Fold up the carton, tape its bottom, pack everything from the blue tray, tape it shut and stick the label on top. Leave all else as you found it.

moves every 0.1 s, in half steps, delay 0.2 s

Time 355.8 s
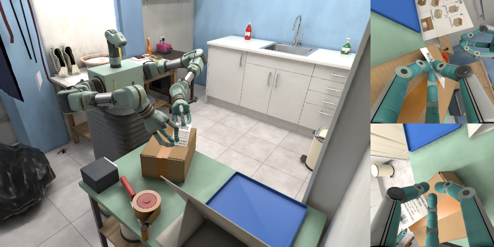C530 R488637447559581503419559497011t500486647i512506646m488507646e386602465 L498645493514532406492406467000t500508647i505496646m495497645e517596606

R507514535 L499514503
R514530571 L499530503
R521542602 L499544503
R522546608e507508500 L499544503
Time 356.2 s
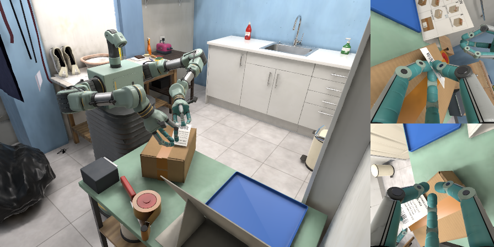C530 R488637448559581503419559497011t500486647i512506646m488507646e386602465 L497645493514532406493406467000t500508647i505496646m495497645e517596606

R522556603 L499532503
R518566589
R512564560
R505558532
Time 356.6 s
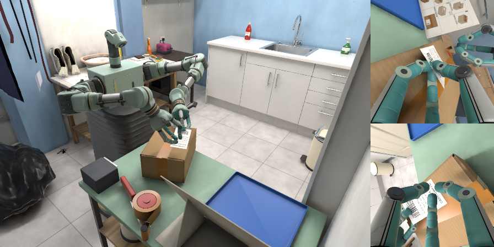C530 R491645464559581502419559497012t500486647i512506646m488507646e386603465 L498653493514532406493406467000t500508647i505496646m495497645e518603605

R500546512
R498538504
R498524501
hold
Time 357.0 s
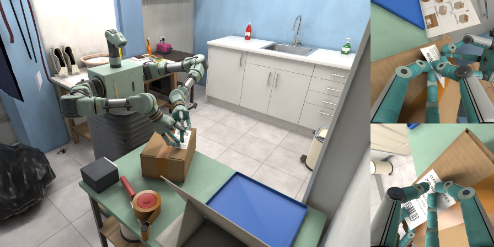C530 R493655471559581503419559497012t500486647i512506646m488507646e388608464 L498653493514532406493406467000t500508647i505496646m495497645e519603605

Ri501504502m499504502
Ri501505502m499505502
Ri501506503m499506503
Ri501507503m499507503
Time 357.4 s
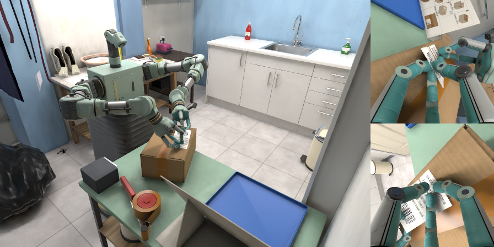C530 R492657471559581503420559497009t500486647i512503645m488503645e387609464 L497653493514532406492406467000t500508647i505497646m495497645e519603604

Ri502508503m499508503
Ri502509503m498509503
Ri502509503m498509503 L501498502
Ri502510503m498510503
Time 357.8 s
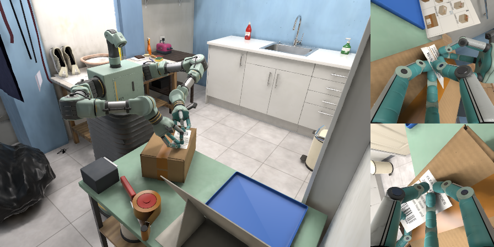C530 R493657471559580503420559497009t500486647i511503645m489503645e387609464 L497653493514532406492406467000t500508647i505497646m495497645e519604604

hold
Ri503511504m497510504
Rm497511504
Ri503511504
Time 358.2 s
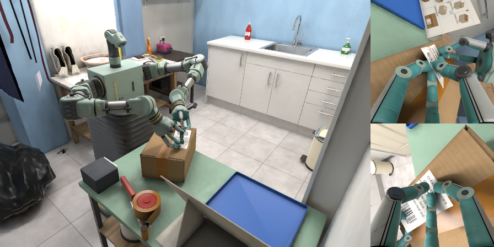C530 R493656471560580503420560497009t500486647i511504646m489505646e388609464 L497653493514532406492406467000t500508647i505497646m495497645e519604604

Ri503511503m497511503
Ri504511503m496511503 Lt500492496i490506494m510506494
Ri504512503m496511503 Lt500499500i499500500m501500500
Rm496511503 Lt500501500i501499500m499499500
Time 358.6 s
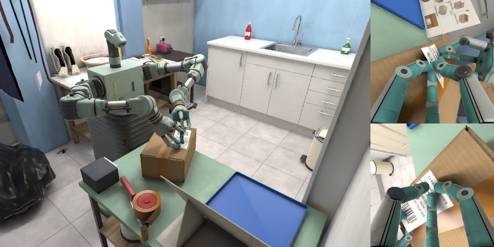C530 R493656471560580503420560497010t500486647i511505646m489505646e388609464 L497653493514532406493406467000t500508647i505497646m495497645e519604604

Rm496512503 Lt500502500i502499500m498499500
Ri504512503 Lt500504499i503499499m497498499
Rm495512503 Lt500508499i507497499m492496500
Lt500508499i508496500m489494500
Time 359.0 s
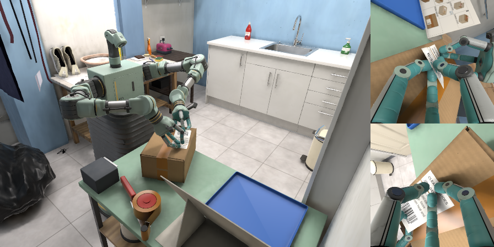C530 R493656471560580502420560496010t500486647i511506646m489506646e388609464 L498653493514532406493406467002t500510647i507495647m493496646e519604605

Ri505512504m495512504 Lt500506500m488494501
Lm488495502
Rm494511504 Li502499500m490496502
Lm492497502
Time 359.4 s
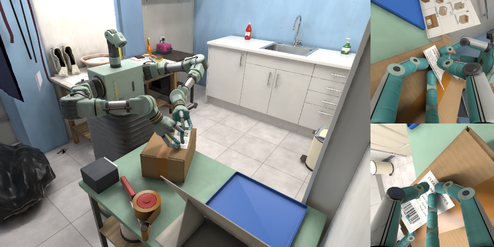C530 R493656471560580502420560496011t500486647i511507646m489507646e388609464 L498653493514532406493406467018t500518646i514492646m487491644e519604605

Lm500500501
Ri506512504 Lm504502500
Rm493510505 Lm506503500
Lm504502500
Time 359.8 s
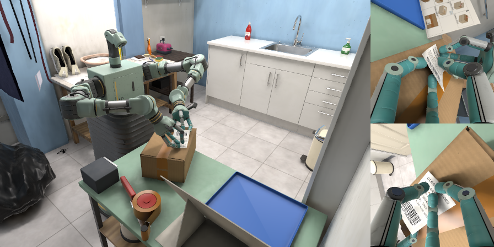C530 R493656471560580503420560496011t500486647i511507646m489508646e388609464 L498653493514532406493406467026t500519647i516491646m478488647e519604605

Rm492510505
hold
hold
Rm491510505
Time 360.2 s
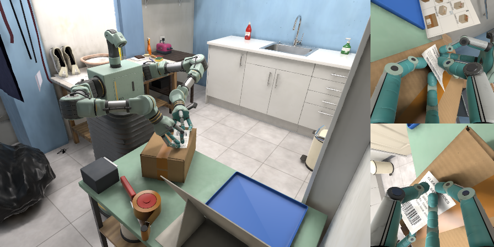C530 R493656472560580503420560496011t500486647i512507647m490508646e388609464 L498653493514532406493406467022t500519647i516491646m483490647e519604605

L499500498
Rm490509505
Ri506511504
hold
Ri507512504m489509505
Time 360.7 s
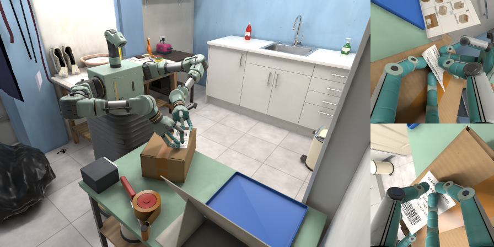C530 R493656471560580503420560496011t500486647i512507647m489507646e388609464 L498653493514532406493406467022t500519647i516491646m484490647e519604604

hold
L500498504
L498496515
Rm488509505 L497496530
Ri508512504 L496496540
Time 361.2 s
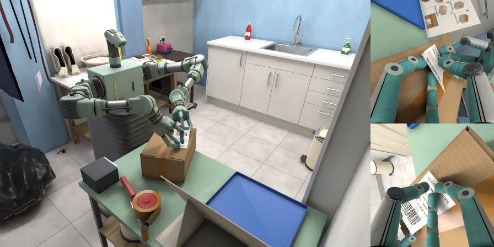C530 R493656471560580503420560496011t500486647i511507646m489507646e388609464 L498654493514532406493406467022t500519647i516491646m484490647e519604604

L495492547t500504500i504498500m496498500
L495470554t500513500i512493500m489494500
R499514503 L493444558t500513500m488493500
R500502512m488509505 L494416548m491495500
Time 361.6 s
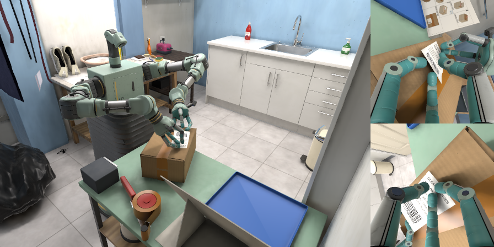C530 R493656471560580503420560496011t500486647i511507646m489507646e388609464 L497653500514532406493406467026t500521647i518490646m482490647e520603609

R503488524i509512504m487509505 L494400534
R507486547 L497388518i502499500
R513492565i505509502m491507503 L497390511
R511512558i500506501m496504502 L497418507
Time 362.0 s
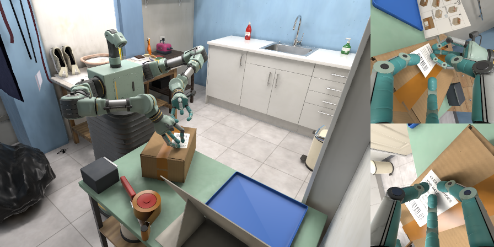C530 R493655473559581503419559497020t500486647i517511649m483510649e388608464 L496640507514532406493406467049t500533647i528484646m472484647e519594618

R506530538i498502500m499502501 L497456507
R502534515i496500499m500501500
R501528509i495500499m500501500
R503508512i494503499m500502500
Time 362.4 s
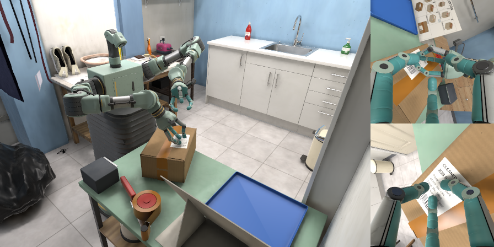C530 R495655481560580502420560496022t500486647i519512649m483511649e391606465 L495627508514532406493406467050t500533647i529484646m471484647e514581623

R507490524i495504500
R512486548i496505501m500504502
R515490568i497503501
R510506559i498501500m500500501
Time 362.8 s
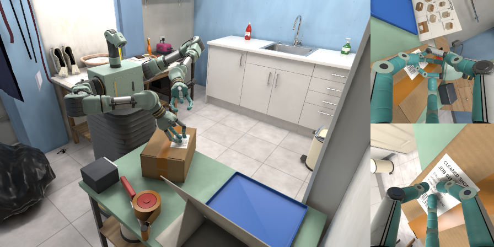C530 R495655483559581503419559497015t500486647i513510647m486509647e392607465 L496628508514532406493406467050t500533647i529484646m471484647e513581623

R504522535i499497499m502498499
R500526512i501496499m502498499
Rm500499499
Ri502500501
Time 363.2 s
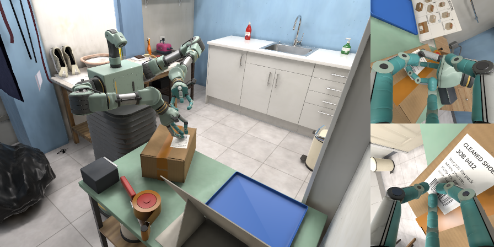C530 R497656491559581503419559497011t500486647i511508646m488507647e396605467 L496627508514532406493406467050t500533647i529484646m471484647e513581623

Ri502503501
Ri503504502m498505502
Ri503505503m498506503 L500498500
Ri504506503m497507503
Ri504507504m497508504
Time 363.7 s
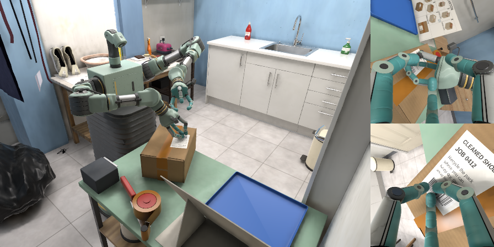C530 R497657491559581503420559497008t500486647i510503645m489503645e396606467 L496628508514532406493406467050t500533647i529484646m471484647e514581623

R497486499t500491500i513512503m488513503
R492442498t500483500i523518503m478519503
R482398497t500483500i527521501m474521501e481440511
R467366499i518512500m482512500
R452358501i503500499m497500499
R444360500i495495500m504494500
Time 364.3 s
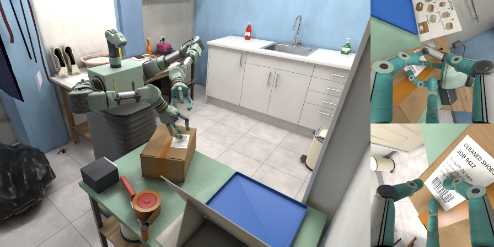C530 R496650491559581503419559497047t500471647i528518648m473519648e395602468 L496628508514532406493406467050t500533647i529484646m471484647e513581623

R452386501i494494500
R469428500
R487470501
hold
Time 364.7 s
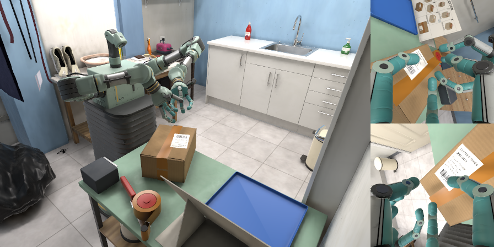C530 R488628490559581503419559497053t500467647i530518647m470518647e387590470 L496627508514532406493406467050t500533647i529484646m471484647e513581623

hold
hold
hold
hold
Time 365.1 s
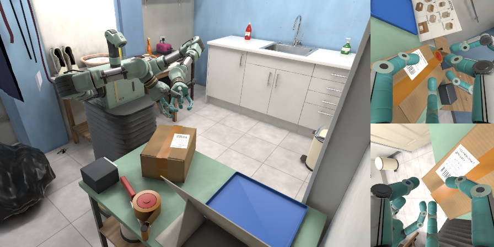C530 R487624490559581503419559497050t500467647i529517647m471517647e386589470 L496628508514532406493406467050t500533647i529484646m471484647e514581623

hold
hold
hold
hold
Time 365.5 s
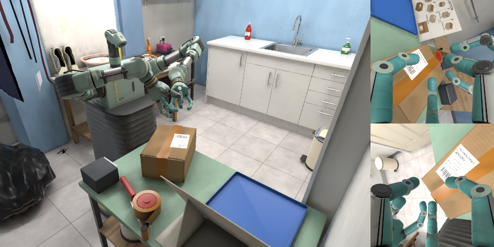C530 R487624490559581503419559497050t500467647i529517647m471517647e386589470 L496628508514532406493406467050t500533647i529484646m471484647e513581623

hold
hold
hold
hold
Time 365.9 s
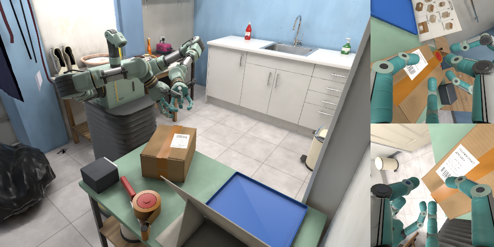C530 R487624490559581503419559497050t500467647i529517647m471517647e386589470 L496628508514532406493406467050t500533647i529484646m471484647e513581623

done
